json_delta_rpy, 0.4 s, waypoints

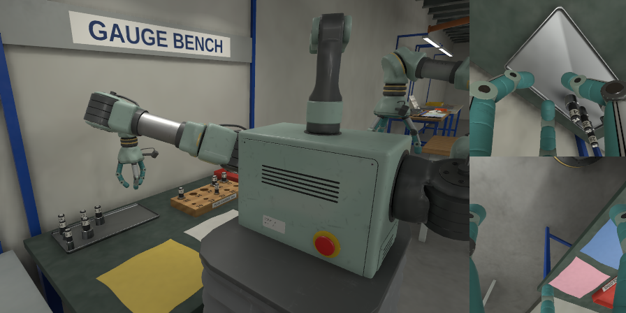R 453 -21 1181, 0 0 -100, 0 100 0, 142, tips 0 -82 147, 71 41 147, -71 41 147. L 19 732 995, 1 0 -100, -27 -96 0, 36, tips 0 26 146, 23 -13 147, -22 -13 147. Base. Camera -481 -213 1372, 73 63 -26, 65 -76 0

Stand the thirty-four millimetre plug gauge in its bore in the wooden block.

{"right": {"position": {"x": -0.3, "y": 0.0, "z": 0.2}, "rotation": {"roll": -0.1, "pitch": 0.0, "yaw": 0.0}}, "left": {"position": {"x": -117.3, "y": 39.3, "z": -9.2}, "rotation": {"roll": 0.0, "pitch": 0.2, "yaw": 0.0}, "index": {"index_x": -0.1, "index_y": 0.2, "index_z": 0.0}, "middle": {"middle_x": 0.2, "middle_y": 0.0, "middle_z": 0.0}}, "base": {"forward": 0.0, "left": -0.1, "turn_left": 0.0}}
